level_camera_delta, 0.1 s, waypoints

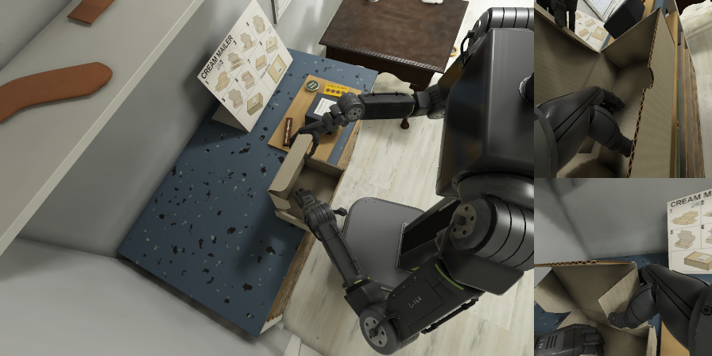R 2 799 435, -36 56 -75, -90 0 43, 41, tips 12 14 104, 17 66 105, 3 68 105, -10 65 102, -23 66 92. L 16 944 304, -7 100 -1, 30 1 -95, 66, tips 11 -1 105, 17 -79 106, 3 -80 105, -11 -82 102, -23 -81 89. Base. Camera 1759, -13 91 40, 99 14 0

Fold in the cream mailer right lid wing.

R496500498500500500488t501507500i500495500m500495500r500495500l499495500 L500508498499500500502t501502500i500499500m500500500r500500500l500498500 B500500500
